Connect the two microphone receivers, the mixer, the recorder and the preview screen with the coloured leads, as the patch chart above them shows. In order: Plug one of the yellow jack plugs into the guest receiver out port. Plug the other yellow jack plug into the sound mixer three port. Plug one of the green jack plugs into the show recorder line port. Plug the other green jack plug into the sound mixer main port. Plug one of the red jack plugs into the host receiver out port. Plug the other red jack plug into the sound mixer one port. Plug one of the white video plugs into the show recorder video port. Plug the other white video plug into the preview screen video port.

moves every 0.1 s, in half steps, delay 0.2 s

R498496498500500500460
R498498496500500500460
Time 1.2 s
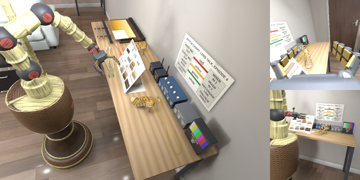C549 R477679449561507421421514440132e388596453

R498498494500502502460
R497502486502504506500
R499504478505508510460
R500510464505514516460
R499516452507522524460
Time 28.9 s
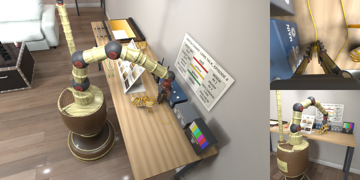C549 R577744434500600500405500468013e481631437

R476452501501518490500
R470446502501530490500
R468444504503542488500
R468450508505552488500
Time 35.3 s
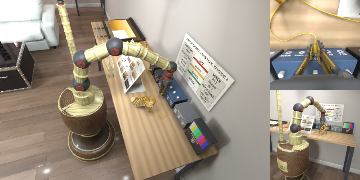C549 R581736448500600498467501594013e483630443

hold
hold
hold
hold
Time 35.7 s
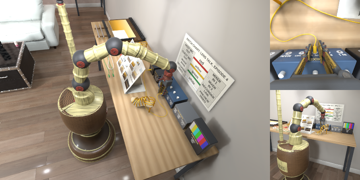C549 R580736448500600499467501594027e483630443

R498492498500500498500
R496486496502500494500
R490478495501500490500
R480466493501502484500
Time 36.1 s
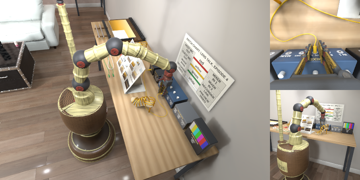C549 R581736448500600499467502594026e481629443

R465452490503504476500
R445442483504508468500
R423436476506514462500e357438486
R408436473506520460500
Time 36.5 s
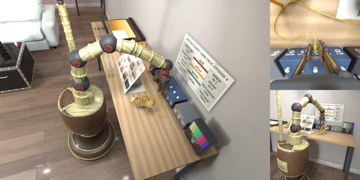C549 R577730447511599500468504595026e471624442

R402442471508524464500
R398452471510524469500
R396454473513526473500
R391458476515528473500
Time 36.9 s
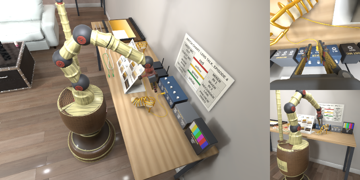C549 R559718443539592501483507598026e437613439

R383464482519532475500
R373472491523532479500
R372480505527532485500
R375490521532532492500
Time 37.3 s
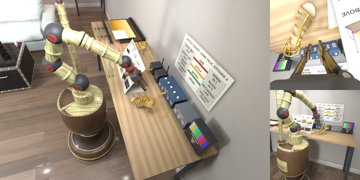C549 R536710438558581500503497600026e400614439

R380496540536530502500
R387496556541526510500
R398496572543524518500
R404498583545524524500
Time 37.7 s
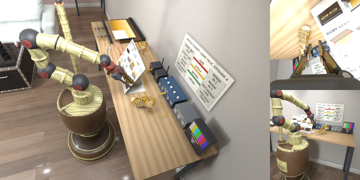C549 R510708443566575503525474593026e366626437

R413502591544526530500
R419506594540526538500
R427514596532524542500
R435522596524524545500
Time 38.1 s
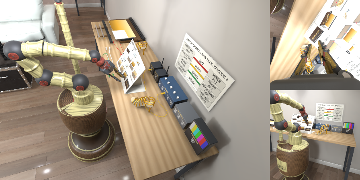C549 R488708461556581517549451572026e354634412

R437530593518524545500
R437538595512528545500
R437548595504532546500
R445554587496530544500
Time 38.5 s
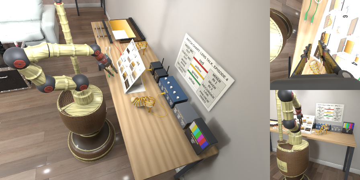C549 R476713478538590523571456555026e370628400

R456554572490528539500
R469550554484522531500
R478546537481516525500
R487536521483510519500
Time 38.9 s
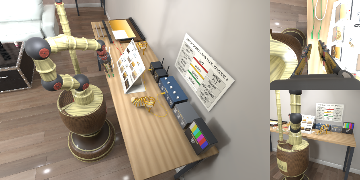C549 R465724495515598516591480536026e397615408

R495526510487506513500
R498514502492502508500
R498506500496500504500
Re513488517
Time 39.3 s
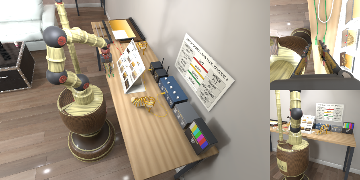C549 R463732501502600502596497529026e411610425

hold
R498498498
hold
hold
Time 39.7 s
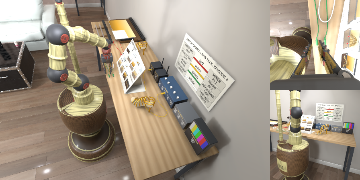C549 R463733501500600500596500529026e413609428

hold
R502508504498500500496
R503520512
R505530516498498502500
R503534514
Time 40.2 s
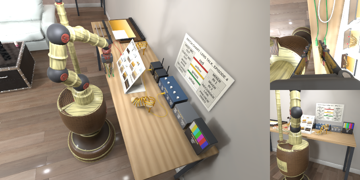C549 R463735502500600500596500529026e413609429

R500534506
R498528500
R498518496
R500510496
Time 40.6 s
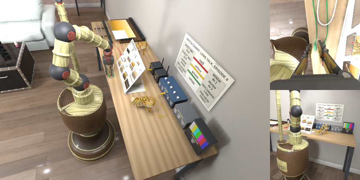C549 R464743505499600499595501530022e419610437

R500502498
hold
hold
R498498498500500500478
hold
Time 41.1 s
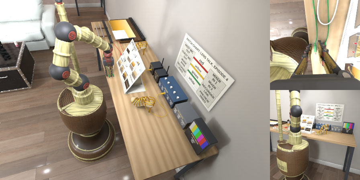C549 R464745505499600499595501530022e419610437

hold
hold
R498498498
hold
hold
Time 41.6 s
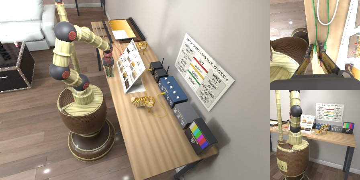C549 R464745505499600499595501530011e419610437

hold
hold
hold
R500496498
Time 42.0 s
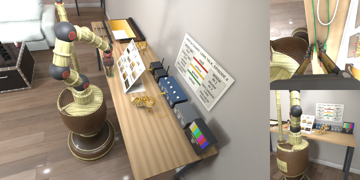C549 R464745505499600499595501530010e419610437

R500494496
R502488492
R503482486
R507474474502500498500
R512466461
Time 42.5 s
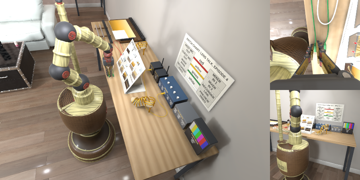C549 R464744504499600499595501530009e419610437

R519460443500498496500
R526458425500498496500
R531462408500498494500
R534466394497498490500
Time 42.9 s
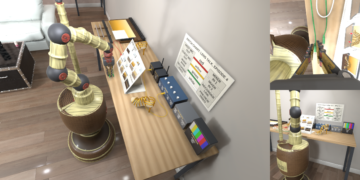C549 R467738497501600501595499531009e412610429

R538474384497498488500
R540482378497500488500
R539488374495500486500
R539490376491500484500
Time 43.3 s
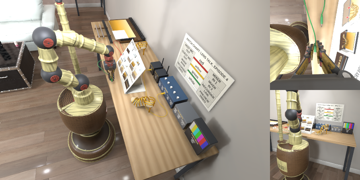C549 R474731476506600502595494532009e396612421

R540490378489500485500
R541492376487500483500
R541494376485498481500
R541494376483498479500
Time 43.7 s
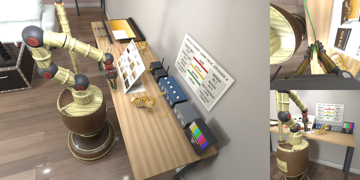C549 R483729447516599500593485533009e379615434

R541494376479498477500
R543496376477496477500
R544498378475494477500
R546498379473492477500
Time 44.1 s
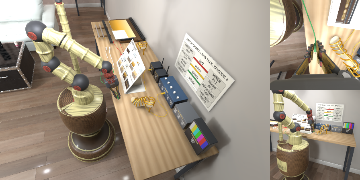C549 R490728425529595492590476536010e379615445

R548498381469488480500
R552496387465482484500
R558496393463476488500e572496490
R563498401462470492500
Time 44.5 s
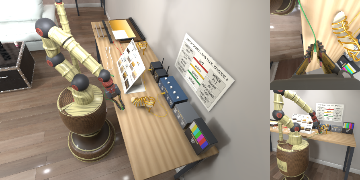C549 R499729401543587478583470546010e389614453

R567498410462464500500
R572496424460460506500
R579498440463458514500
R588500457467454520500
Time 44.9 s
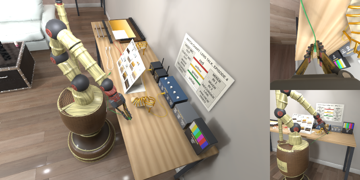C549 R512728381553578468570482569010e405613448

R595500477473454525500
R600500495482454531500
R601502511488454535500
R603504523496454536500
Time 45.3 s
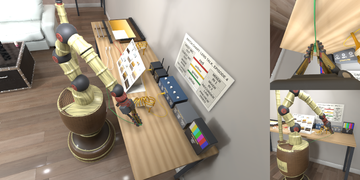C549 R530729371552579467545508589010e423612437

R604506531502456536500
R604506537506458536500
R602506539508460534500
R600508539510464532500
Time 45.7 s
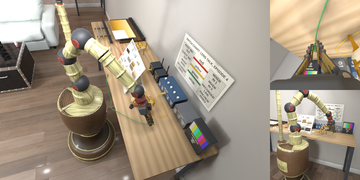C549 R555730376535591479506520598010e452614425

R598510539512470529500
R596510535511476525500
R588510531509480522500
R574508528507486518500
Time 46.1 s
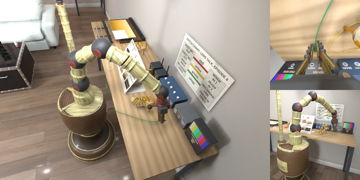C549 R573732382518598491481512597010e472621420

R557506523505492514500
R539504516504496508500
R525502511502496504500
R512498507502498502500
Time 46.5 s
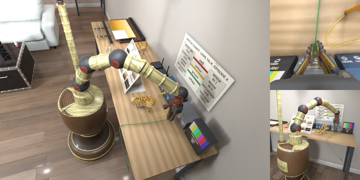C549 R591735388502600498469502595010e494635417

hold
R500498502
hold
hold
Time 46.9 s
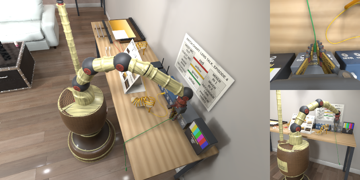C549 R594735389500600500468501595010e496637417

hold
R498496502
hold
R498494504
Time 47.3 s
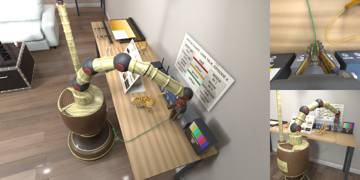C549 R594735389501600500468501595010e497637417

hold
hold
hold
hold
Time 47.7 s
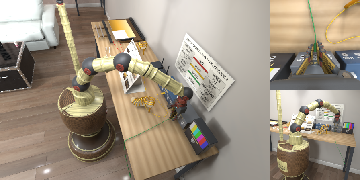C549 R594735389501600500468501595010e497637417

hold
hold
hold
hold
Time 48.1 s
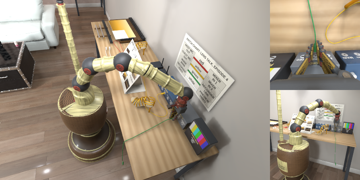C549 R594735389501600500468501595010e497637417

hold
hold
hold
hold
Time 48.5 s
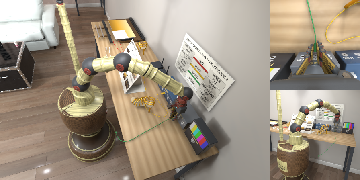C549 R594735389501600500468501595010e497637417

hold
hold
hold
hold
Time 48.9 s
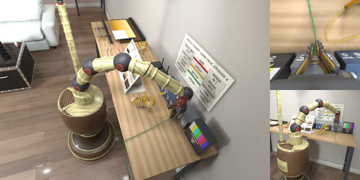C549 R594735389501600500468501595010e497637417

hold
hold
hold
hold
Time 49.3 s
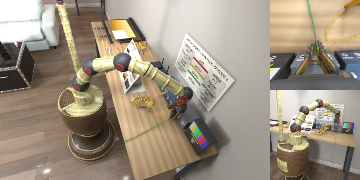C549 R594735389501600500468501595010e497637417

hold
hold
hold
hold
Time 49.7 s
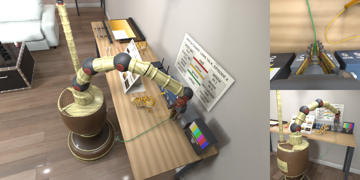C549 R594735389501600500468501595010e497637417

hold
hold
R500496504
R502496504498498500500
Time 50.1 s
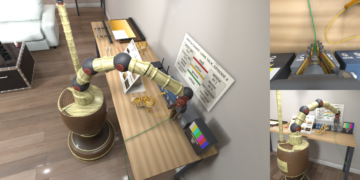C549 R594735389501600500468501595010e497637417

R504498506498496500500
R504498506498496500500
R504496506
R504494504500498500500
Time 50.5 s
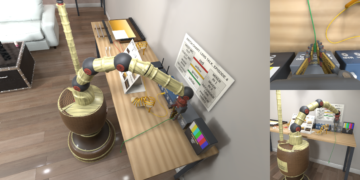C549 R595735390500600499467501594010e497638418

R504496504
R504496504
R506496506
R508496506
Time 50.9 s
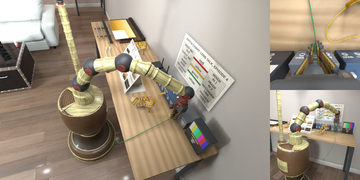C549 R596735390500600499466501594010e498639418

R508498506
R510498507
R510498507
R510498507
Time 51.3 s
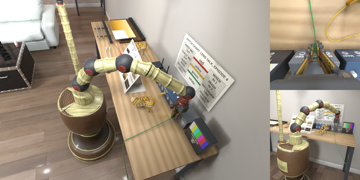C549 R598735391500600499466501594010e500640418

R512498507
R515498509
R515498509
R508498506
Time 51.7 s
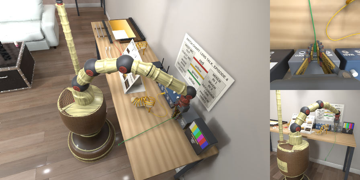C549 R599735391499600498466501594010e501641418

R504498504
R500498504
R496498502
R494498502
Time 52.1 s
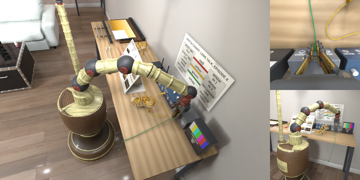C549 R599735391499600498466501594010e502642418

R494496502
R494496502
hold
hold
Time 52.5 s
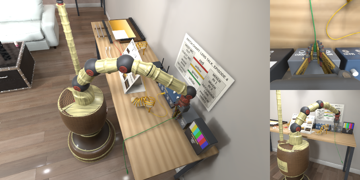C549 R599735391500600498466502594010e501640418

hold
hold
hold
hold
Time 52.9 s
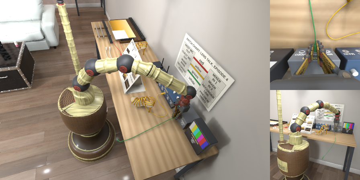C549 R599735391500600498466502594010e500640418

hold
hold
hold
hold
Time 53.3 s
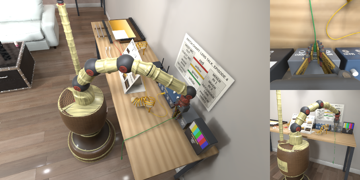C549 R599735391500600498466502594010e500640418

hold
hold
hold
hold
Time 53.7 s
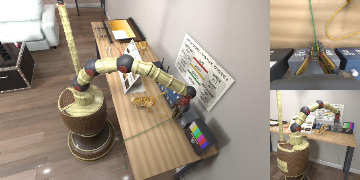C549 R599735391500600498466502594010e500640418

hold
hold
hold
hold
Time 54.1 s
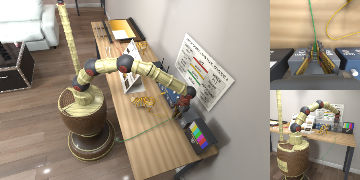C549 R599735391500600498466502594010e500640418

hold
hold
hold
hold
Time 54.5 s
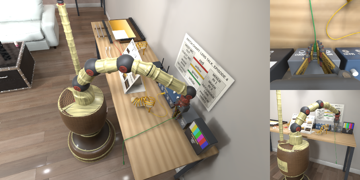C549 R599735391500600498466502594010e500640418

hold
hold
hold
hold
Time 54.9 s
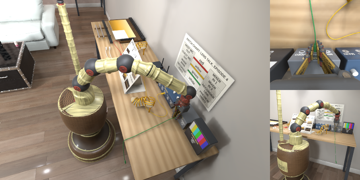C549 R599735391500600498466502594010e500640418

hold
hold
hold
hold
